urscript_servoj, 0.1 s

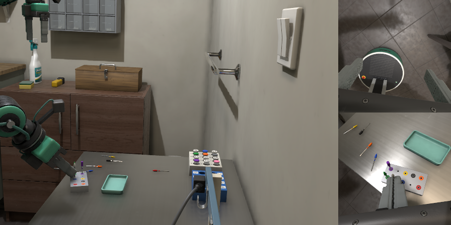R joints 99 122 -116 113 85 -33 -10, 377 -662 34, 68 -1 -73, -1 -100 0, 1. L joints 102 6 -78 78 -81 106 -105, 574 -71 306, 0 0 -100, 0 -100 0, 110. Torso joints 587. Camera -43 -1442 392, 67 71 -23, 73 -68 4
servoj([1.7356, 2.1222, -2.0264, 1.9674, 1.4859, -0.5705, -0.1772]) # right
rq_move(252) # right
servoj([1.7801, 0.0985, -1.3540, 1.3646, -1.4093, 1.8416, -1.8310]) # left
rq_move(0) # left
set_torso([0.587])

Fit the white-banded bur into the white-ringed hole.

servoj([1.7348, 2.1208, -2.0324, 1.9655, 1.4843, -0.5638, -0.1773]) # right
rq_move(254) # right
